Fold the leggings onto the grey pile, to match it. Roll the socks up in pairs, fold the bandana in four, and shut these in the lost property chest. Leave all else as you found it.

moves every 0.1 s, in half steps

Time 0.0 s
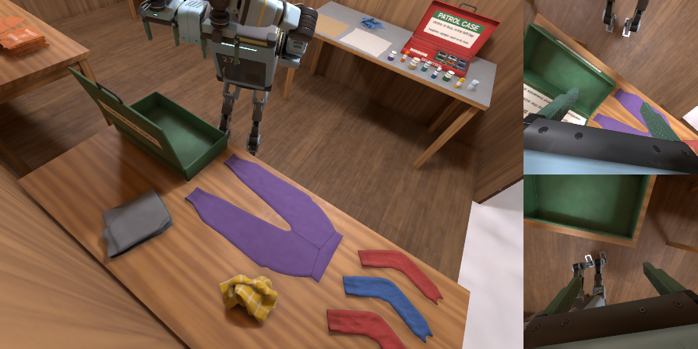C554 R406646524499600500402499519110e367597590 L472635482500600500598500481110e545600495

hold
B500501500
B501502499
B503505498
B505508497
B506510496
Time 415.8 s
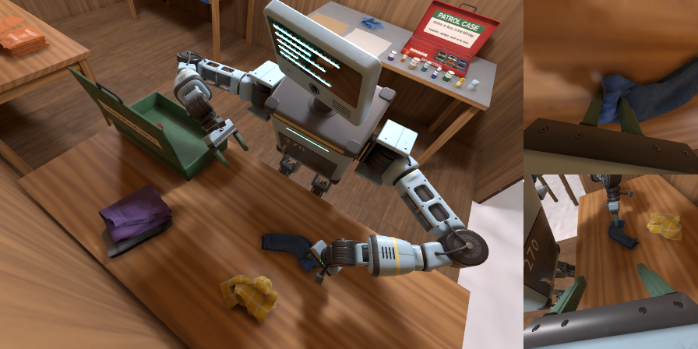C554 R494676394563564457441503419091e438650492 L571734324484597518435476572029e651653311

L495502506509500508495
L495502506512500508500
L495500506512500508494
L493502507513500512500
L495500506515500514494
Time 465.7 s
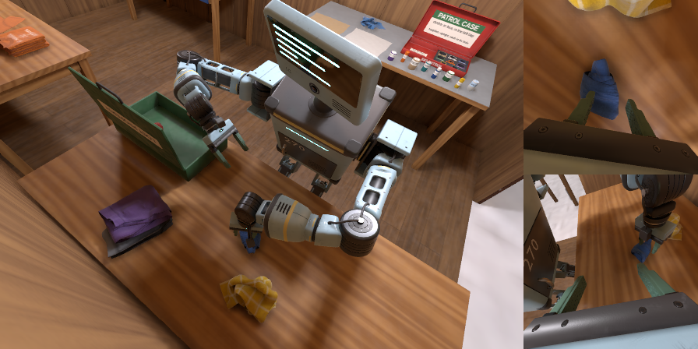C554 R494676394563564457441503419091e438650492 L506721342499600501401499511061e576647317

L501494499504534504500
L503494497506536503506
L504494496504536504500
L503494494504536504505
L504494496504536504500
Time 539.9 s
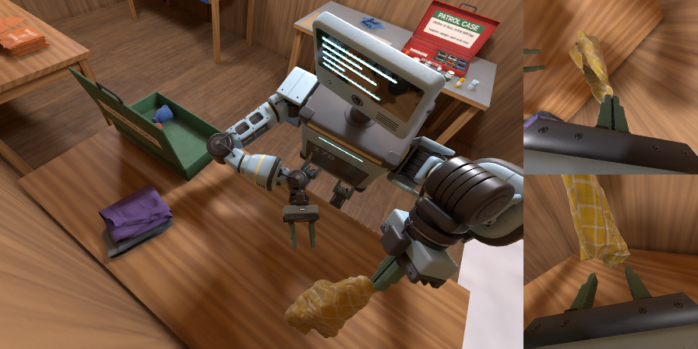C554 R551689318504523403400500495049e480681407 L562613277479591464496462407002e639601313

R535506478494508500500 L512496487504488504500
R533508479494508500500e538520462 L512498487503488506500
R532508481494508500500e538516465 L511498485503486506500
R531506482494508500497 L511498485503486506500
R532506483494508500500 L512496487503488503500
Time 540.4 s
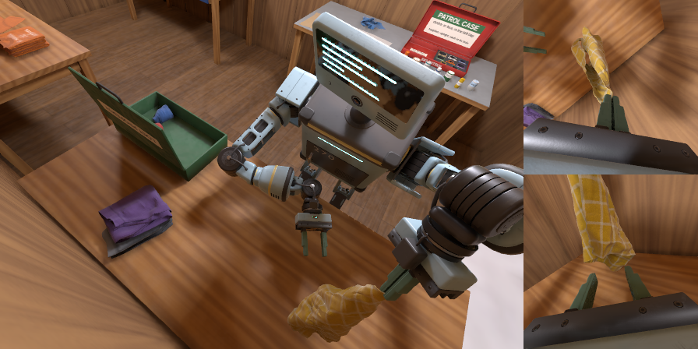C554 R559691313497518402400500503047e491687398 L565612274479591464509466407002e640601313

R531506485494508500500 L512498487503486503500
R529504486494508500500 L511496485503486506500
R529504486493508502500e537512478 L512496484503486506500
R528504488492508500500e536510479 L514498485504486504500
R525504491494506500500 L512498487504488504500
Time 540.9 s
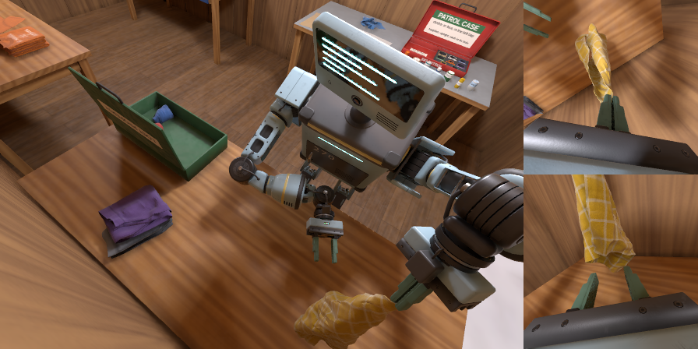C554 R567692309490512401401500510046e502691392 L568611270480591465522469408002e641601313

R515502495497504500500
hold
R500500500 L499500501
L500500500500498500500
hold
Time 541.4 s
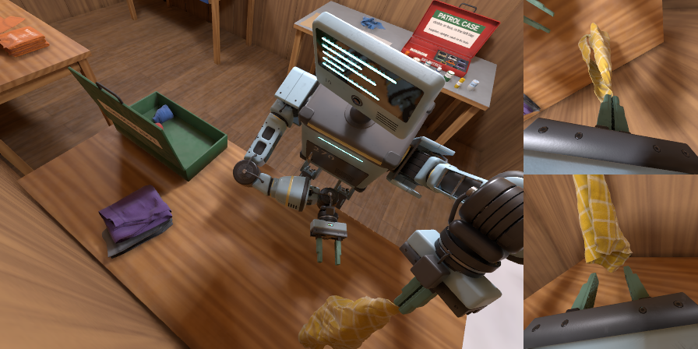C554 R569692309488510401401500512046e505693391 L569611269480592465526471408002e641601313

hold
hold
hold
hold
hold
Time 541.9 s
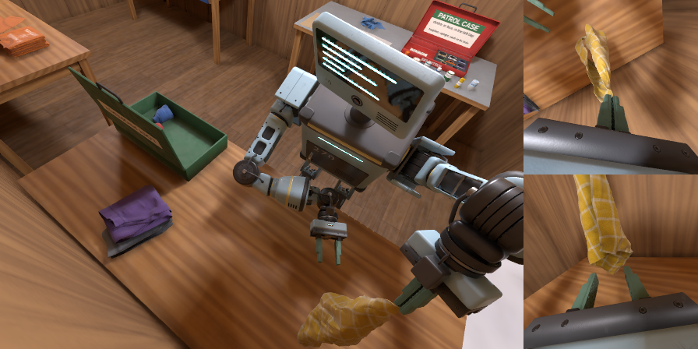C554 R569692309488510401401500512046e505693391 L569611269480592465526471408002e641601313

hold
hold
hold
hold
hold
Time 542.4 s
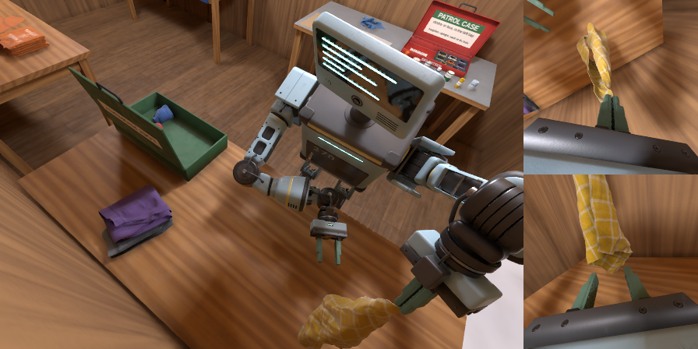C554 R569692309488510401401500512046e505693391 L569611269480592465526471408002e641601313

hold
hold
hold
hold
hold
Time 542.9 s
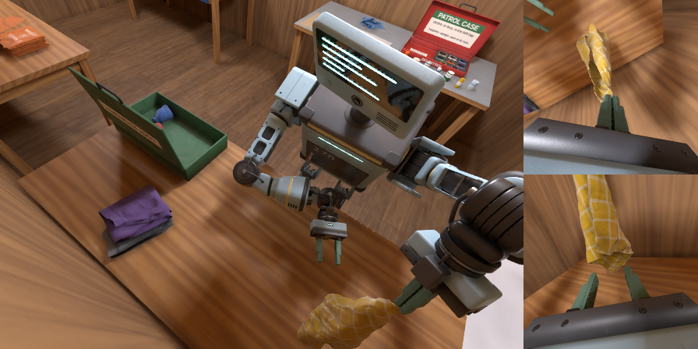C554 R569692309488510401401500512046e505693391 L569611269480592465526471408002e641601313

hold
hold
hold
hold
hold
